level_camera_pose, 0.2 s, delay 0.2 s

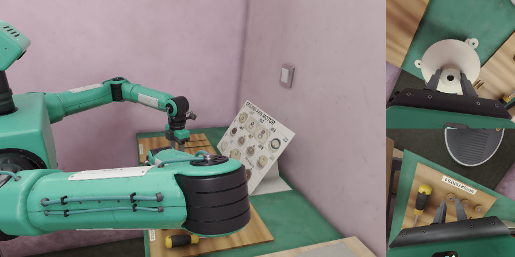R -79 586 620, 0 100 0, -74 0 67, 22. L -55 520 901, -1 100 -1, 60 0 -80, 49. Base. Camera 651, 1 41 91, 100 -2 0
R480646405500600500426500567022 L486630475499600499560500420049 B500500500

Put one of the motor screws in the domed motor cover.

L486636475499600499560500420038
